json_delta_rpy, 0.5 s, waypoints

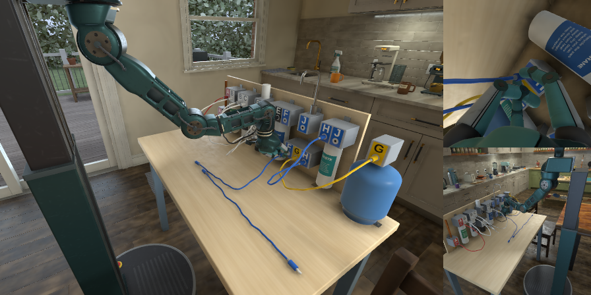R 652 -170 111, 69 -2 -73, 73 -2 69, 22, tips 0 29 107, 12 7 152, -13 7 152. Base. Camera 7 -735 579, 47 75 -46, 85 -53 0

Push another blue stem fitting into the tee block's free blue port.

{"arm": {"position": {"x": 13.3, "y": 1.1, "z": -2.1}, "rotation": {"roll": 0.0, "pitch": -0.3, "yaw": 0.0}, "grip": 0.05, "thumb": {"thumb_x": 0.0, "thumb_y": 0.0, "thumb_z": -0.1}, "index": {"index_x": -20.5, "index_y": -11.8, "index_z": -14.4}, "middle": {"middle_x": 21.0, "middle_y": -12.0, "middle_z": -13.9}}}
